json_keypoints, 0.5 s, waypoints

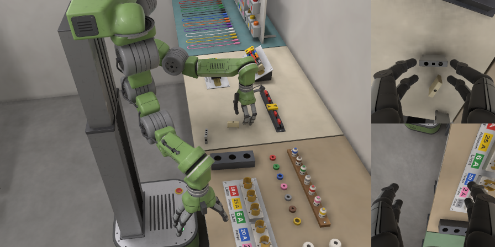R 221 -562 142, 0 0 -100, 98 22 0, 126, tips 18 -74 147, 18 74 147, -18 74 147, -18 -74 147. L 482 17 43, 0 0 -100, 24 -97 0, 63, tips 18 40 147, 18 -39 147, -18 -38 146, -18 37 146. Base. Camera 190 -1174 1057, 2 76 -65, 99 -8 -7
{"right": {"points": [220.5, -562.0, 261.7, 149.2, -577.4, 141.6, 291.8, -545.8, 141.8], "thumb": [18.4, -73.9, 146.7], "index": [18.4, 73.7, 146.7], "middle": [-18.4, 73.7, 146.7], "ring": [-18.4, -73.7, 146.7]}, "left": {"points": [482.0, 17.8, 163.2, 491.7, -22.8, 43.3, 472.1, 57.7, 43.1], "thumb": [18.4, 39.5, 146.8], "index": [18.4, -39.3, 146.5], "middle": [-18.4, -38.0, 146.3], "ring": [-18.4, 37.5, 146.3]}, "base": [0.0, 0.0, 0.000]}

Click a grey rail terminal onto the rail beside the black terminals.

{"right": {"points": [220.5, -561.2, 262.1, 149.3, -576.6, 141.9, 292.0, -545.0, 142.2], "ring": [-18.4, -73.6, 146.7]}, "left": {"points": [481.8, 17.1, 158.5, 488.3, -8.1, 38.4, 475.7, 43.0, 38.6], "thumb": [18.4, 24.5, 145.1], "index": [18.4, -17.0, 143.9], "middle": [-18.4, -16.3, 143.4], "ring": [-18.4, 15.8, 143.4]}}
